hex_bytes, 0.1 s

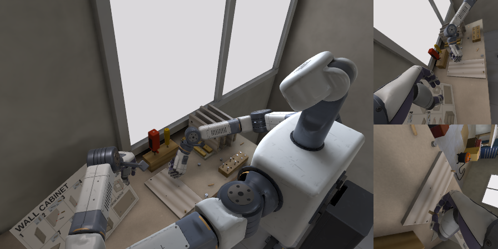R -52 960 798, -71 69 13, 22 39 -89, 0, tips 18 35 106, 19 54 108, 7 44 68, -10 41 60, -22 40 54. L -176 712 565, 0 100 0, -12 0 -99, 26, tips 15 -26 125, 24 -67 125, 6 -67 125, -10 -40 66, -21 -39 60. Base. Camera 1031, 2 64 77, 100 -4 0

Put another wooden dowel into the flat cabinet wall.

7B77F285F83F7A78DDFFC800800800800800800800800800800800800800800800800800800800800800BAC800800800800800800800800800800800800800800800800800800
